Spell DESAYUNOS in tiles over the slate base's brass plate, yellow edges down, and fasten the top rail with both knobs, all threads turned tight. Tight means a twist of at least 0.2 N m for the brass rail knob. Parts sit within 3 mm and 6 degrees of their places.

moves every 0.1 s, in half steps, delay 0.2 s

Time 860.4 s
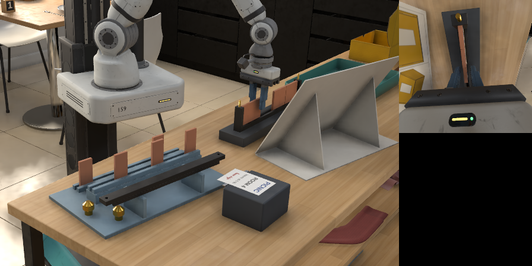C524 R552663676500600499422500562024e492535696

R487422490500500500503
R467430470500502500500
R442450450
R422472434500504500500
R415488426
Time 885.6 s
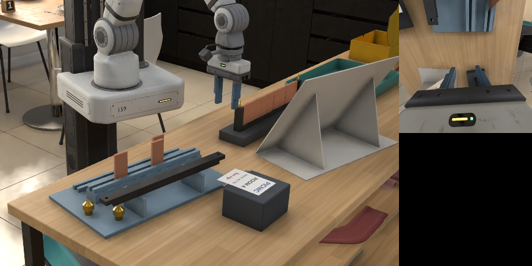C524 R524645625501600500426501567046e471530680

R441500405
R441500403498502501500
R442500402498502501500
R442500402498504501500
R441500405500504500500
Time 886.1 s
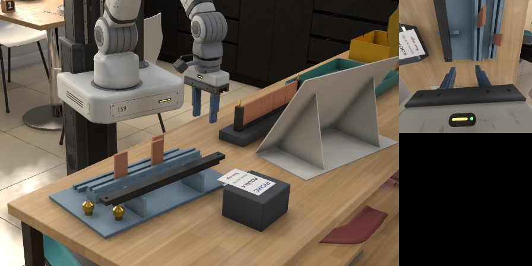C524 R507645598500600500428500569046e467536665

R443500404500504500500
R443500404
R442502402498504501500
R441508405498504501500
R447522413
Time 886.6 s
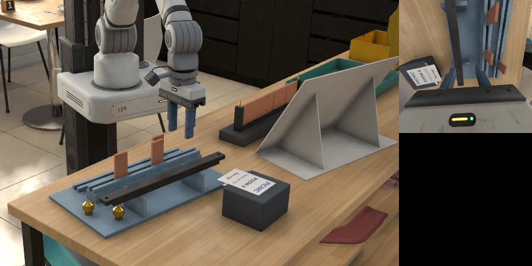C524 R492645573501600501430500571046e463545650

R457534429
R475540458
R492534484498502501500
R499520498
hold
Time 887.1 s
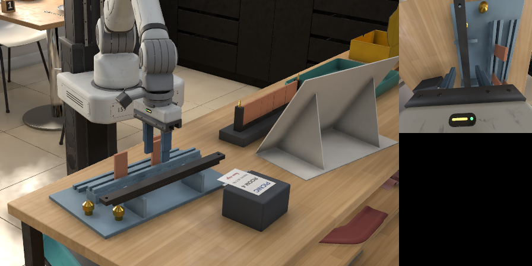C524 R482652555500600500431500573046e460556638

R500500500500500500500
hold
hold
hold
R511506513
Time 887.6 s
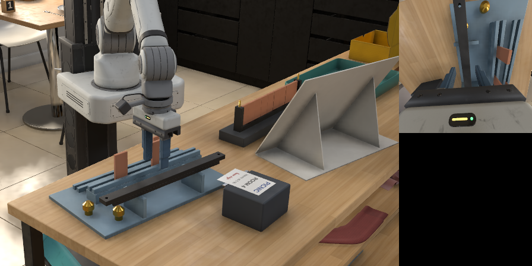C524 R482654555500600500432500573046e460556638

R525512525
R531526531
R528538528500498500500
R518548519
R510550509
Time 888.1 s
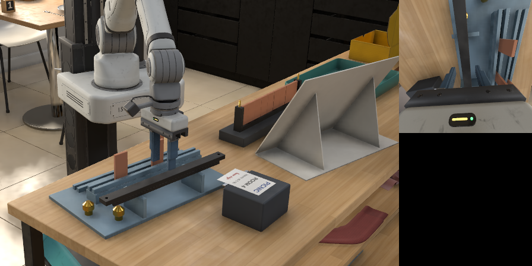C524 R487659561500600500431500573046e463555639

R503544503
R501534502
R500518500
hold
hold
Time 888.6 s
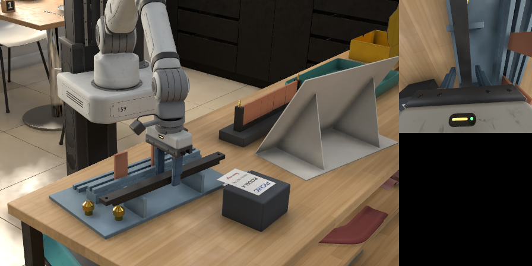C524 R489669562500600500431500573046e465559637

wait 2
R500500500
R500500500500500500460
R500500500500500500460
R500500500500500500460
hold
R500500500500500500462
hold
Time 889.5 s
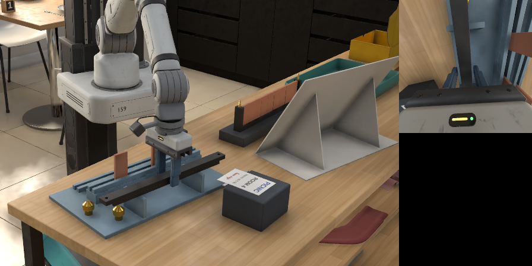C524 R488669562500600500431500573029e465559637

hold
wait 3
R498486501
R498468501
R500442500
R501420502
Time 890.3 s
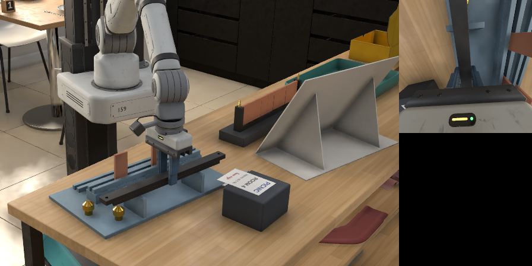C524 R488666562500600500431500573026e464558638

R501408504
R504408511
R519422533
R534440560
R547462582500496500500
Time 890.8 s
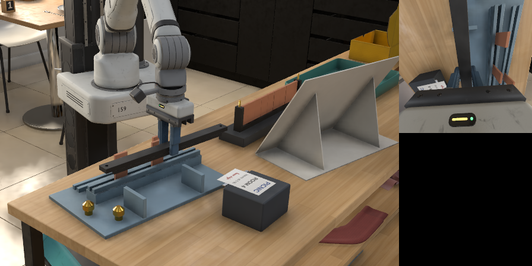C524 R490646564500600500431500573026e463549646

R554480593
R558492600500496500500
R558496600500496500500
R556496600
R556498600502496499500
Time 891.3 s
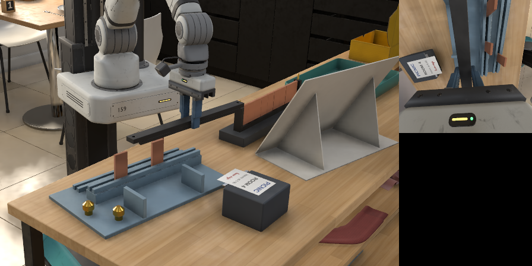C524 R504641588500600499429501571026e466538662

R556498600
R556498600502496499500
R558496600500496500500
R558498600500496500500
R558498600500496500500
